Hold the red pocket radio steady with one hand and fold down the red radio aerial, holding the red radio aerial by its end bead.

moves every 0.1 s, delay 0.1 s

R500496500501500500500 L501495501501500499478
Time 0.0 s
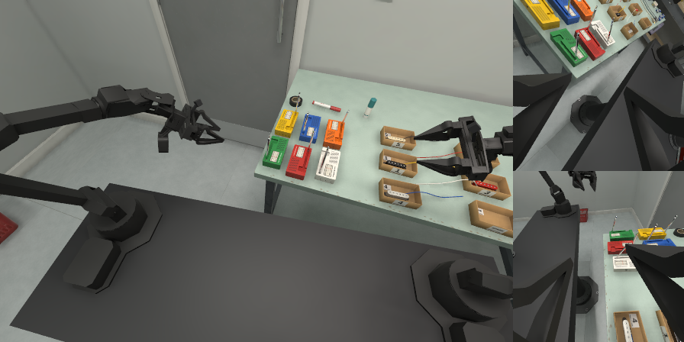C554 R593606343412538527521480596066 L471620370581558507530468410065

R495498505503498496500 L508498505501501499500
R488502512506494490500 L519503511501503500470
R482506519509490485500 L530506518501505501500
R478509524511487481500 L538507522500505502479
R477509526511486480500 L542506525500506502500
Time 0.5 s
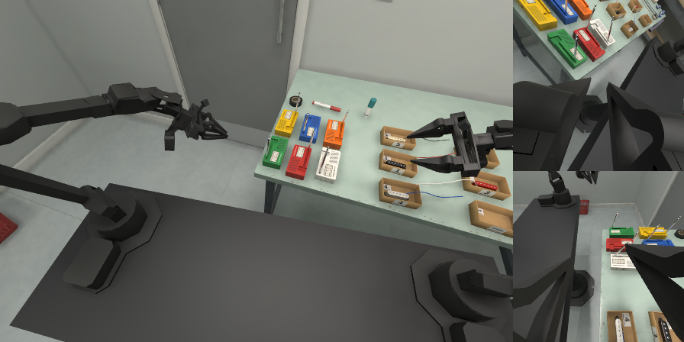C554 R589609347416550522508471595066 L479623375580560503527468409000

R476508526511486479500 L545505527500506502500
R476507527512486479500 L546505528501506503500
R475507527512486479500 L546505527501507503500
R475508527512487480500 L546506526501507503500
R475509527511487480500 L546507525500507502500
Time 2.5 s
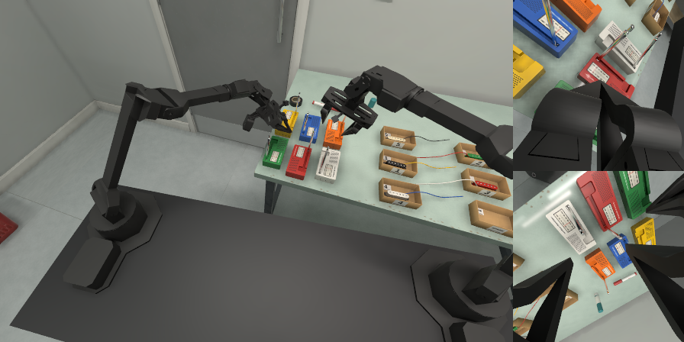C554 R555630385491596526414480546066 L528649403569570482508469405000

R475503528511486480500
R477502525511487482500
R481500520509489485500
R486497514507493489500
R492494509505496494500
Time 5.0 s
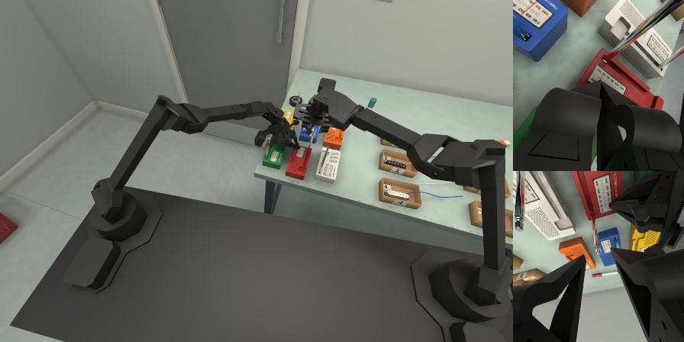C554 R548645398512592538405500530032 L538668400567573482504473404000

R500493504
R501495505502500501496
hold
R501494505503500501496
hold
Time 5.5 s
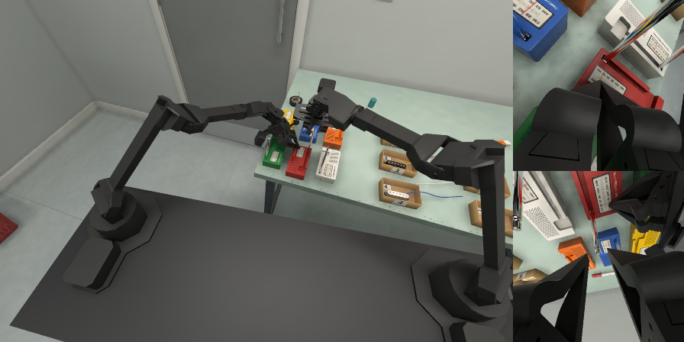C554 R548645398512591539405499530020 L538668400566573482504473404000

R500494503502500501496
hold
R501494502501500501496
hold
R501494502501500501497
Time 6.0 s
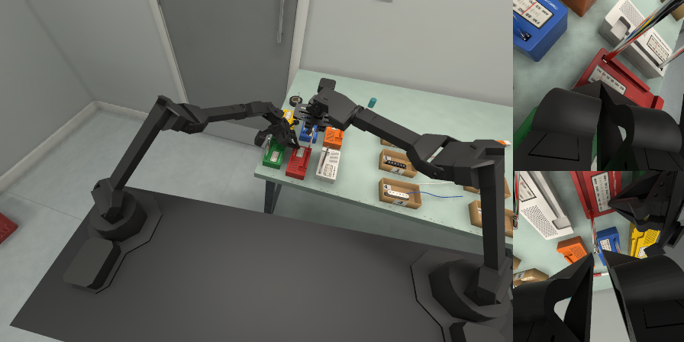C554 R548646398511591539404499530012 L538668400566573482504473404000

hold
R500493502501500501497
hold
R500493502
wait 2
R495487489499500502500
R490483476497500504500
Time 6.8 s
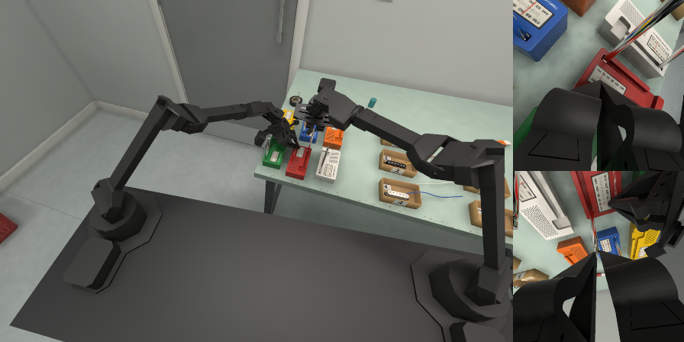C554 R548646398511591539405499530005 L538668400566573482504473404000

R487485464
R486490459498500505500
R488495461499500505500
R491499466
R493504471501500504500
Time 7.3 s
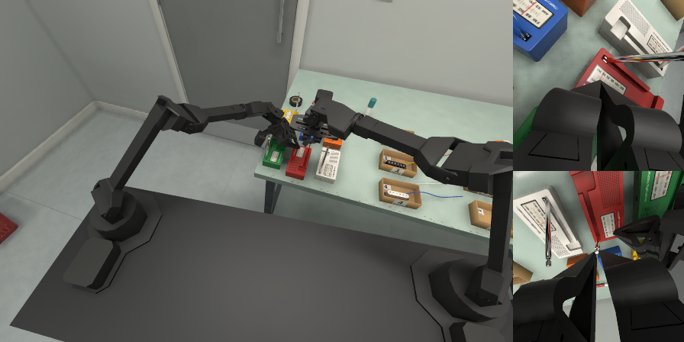C554 R543650384509594533405499530005 L538668400566573482504473404000

R494511475501500504500
R498524479500500502500
R501536483499500501500
R505537490499500500500
R508536496
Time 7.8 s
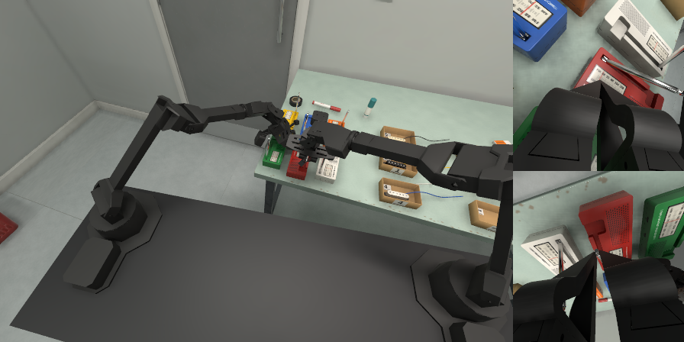C554 R541663375507595530405497530005 L538668400566573482504473404000

R508531499499501499500
R507523502
R505513502500501500497
R497488503502500502500 L503483502502500497500
hold
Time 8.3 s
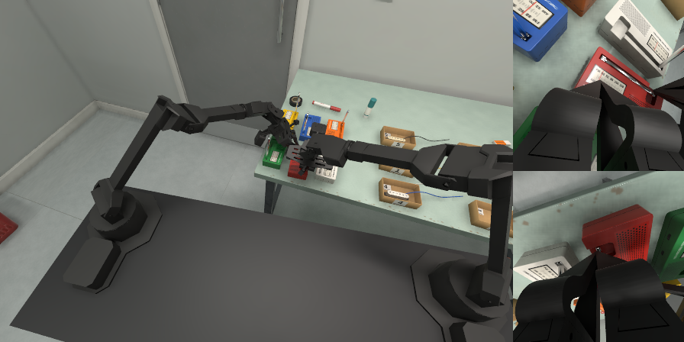C554 R542671375507595529405498530000 L538668400566573482504473404000

L504483502
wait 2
R497485504 L504481502
R497473504503500503500 L505470502503499495500
R497460505504500504513 L508456502504499493500
R496448505505500505500 L510442502505499490500
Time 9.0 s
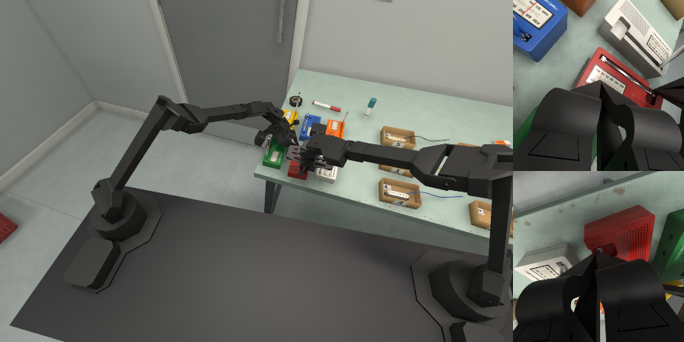C554 R543671374509596528405500530000 L538668400567572482504473404000

R495437503505500506533 L512428503506500489500
R496429497 L508421506506500489500
R498423491505500505523 L502421510506499490513
R499418485 L491419517
R500416483505499505510 L480417525505499493539
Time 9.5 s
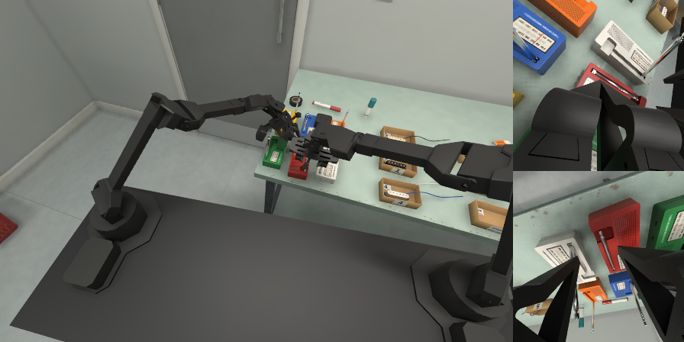C554 R544656372508595529405498531056 L539656401571569484503474403012

R501421483 L472416531
R502430485504499504500 L468416533505500494527
R501445490 L471423529
L476432522
L484443514
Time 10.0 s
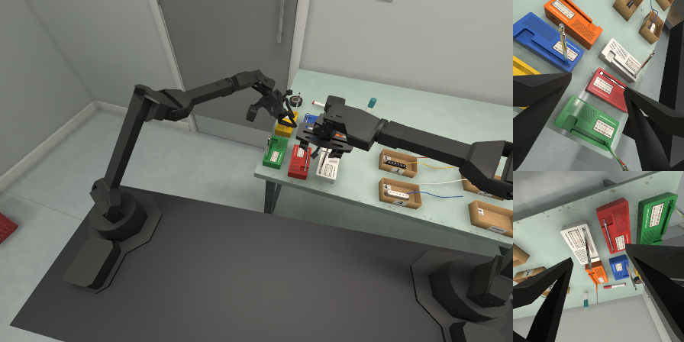C554 R545637366507595529405498530066 L528638412572568484503474403065

hold
hold
hold
hold
hold
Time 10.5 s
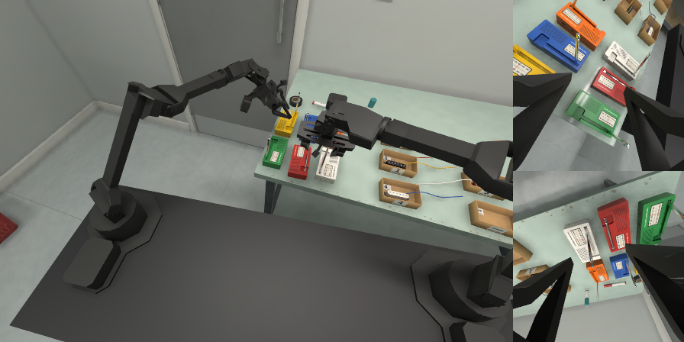C554 R545637365508595529405498530066 L526636413572568484503474403065

hold
hold
hold
hold
hold
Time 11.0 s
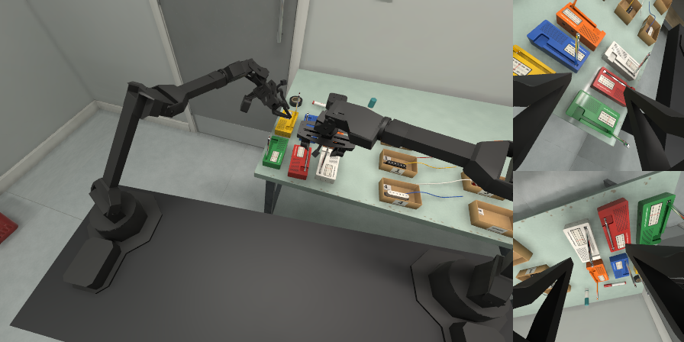C554 R545637365508595529405498530066 L526636413572568484503474403065

hold
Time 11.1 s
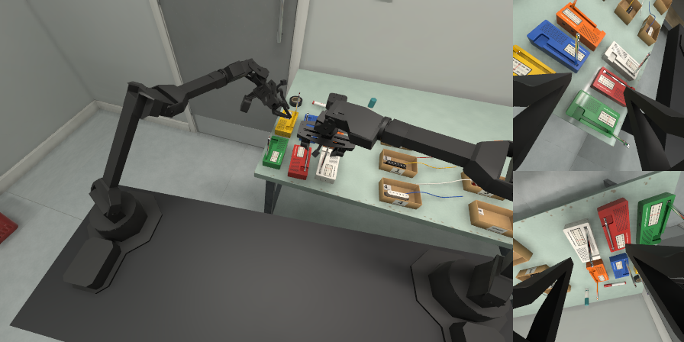C554 R545637365508595529405498530066 L526636413572568484503474403065

hold
hold
hold
hold
hold
hold
hold
hold
hold
hold
hold
hold
hold
hold
hold
hold
hold
hold
hold
hold
hold
hold
hold
hold
hold
hold
hold
hold
hold
hold
R498478500
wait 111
done
